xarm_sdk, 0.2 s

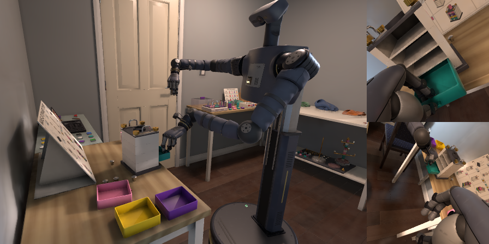R 420 -430 267, 0 1 -100, 34 94 1, 29, tips 15 25 124, 24 69 125, 6 69 125, -10 40 66, -22 40 59. L 568 18 45, 24 11 -97, -85 -45 -26, 0, tips 16 -39 124, 25 -51 126, 7 -53 125, -10 -43 56, -22 -42 50. Base. Camera 744 903 437, -27 -93 -26, -96 27 3
right.set_servo_cartesian([419.8, -430.3, 267.4, 179.7, 0.0, 160.1])
right.set_gripper_position(260)
right.move_thumb(15.0, 24.8, 124.2)
right.move_index(24.2, 69.4, 125.2)
right.move_middle(6.1, 68.9, 125.2)
right.move_ring(-9.9, 40.2, 65.6)
right.move_little(-21.7, 39.6, 59.1)
left.set_servo_cartesian([567.7, 17.7, 45.1, -165.0, -0.9, -62.2])
left.set_gripper_position(0)
left.move_thumb(16.1, -39.2, 123.8)
left.move_index(24.9, -51.1, 125.7)
left.move_middle(7.2, -53.4, 125.0)
left.move_ring(-10.2, -42.9, 55.6)
left.move_little(-21.9, -41.7, 50.4)
base.move(0.0, 0.0, 0.0)

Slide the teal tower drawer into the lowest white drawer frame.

right.set_servo_cartesian([419.9, -430.2, 267.5, 179.7, 0.0, 160.1])
right.set_gripper_position(258)
right.move_thumb(14.8, 24.7, 124.2)
right.move_index(24.1, 69.0, 125.1)
right.move_middle(6.1, 68.9, 125.1)
right.move_ring(-9.9, 40.2, 65.7)
right.move_little(-21.5, 39.7, 58.7)
left.set_servo_cartesian([588.4, 25.2, 45.0, -164.9, -1.0, -62.2])
left.move_thumb(20.6, -56.2, 116.9)
left.move_index(21.8, -41.6, 121.8)
left.move_middle(5.7, -46.0, 121.3)
left.move_ring(-10.4, -43.1, 55.2)
left.move_little(-21.3, -41.3, 51.3)
base.move(-0.1, 0.0, 0.0)
